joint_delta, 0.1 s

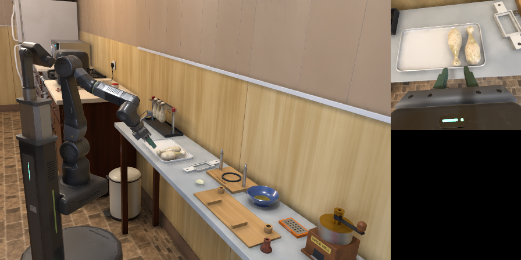R joints 72 6 101 32 48 -57, 216 -384 74, 51 -31 -80, -52 -85 -1, 38. Torso joints 287. Base. Camera -1105 -1330 691, 84 45 -31, 48 -87 6

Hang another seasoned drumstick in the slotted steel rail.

R499508501500491497500
